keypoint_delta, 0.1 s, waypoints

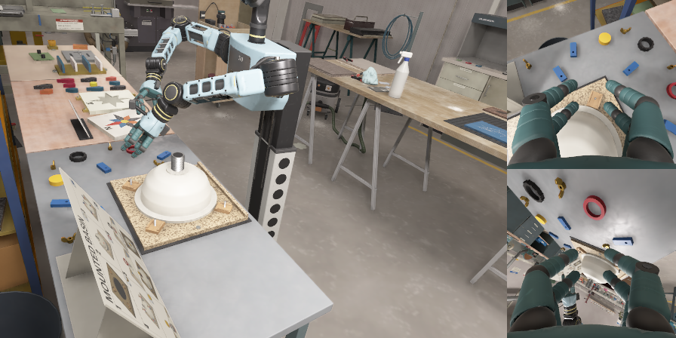R -348 566 1329, 2 65 -76, 78 46 42, 35, tips 19 -26 131, 19 26 131, -19 26 131, -19 -26 131. L -307 535 981, -61 79 -9, -14 0 99, 38, tips 18 27 131, 19 -27 131, -19 -27 131, -19 27 130. Base. Camera 712, 7 50 86, 99 -13 0

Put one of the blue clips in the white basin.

R526511480509504502467519519t500501500i500500501m500500501r500500501 L499499500503502496501502505t500500500i500500500m500500500r500500500 B500500500
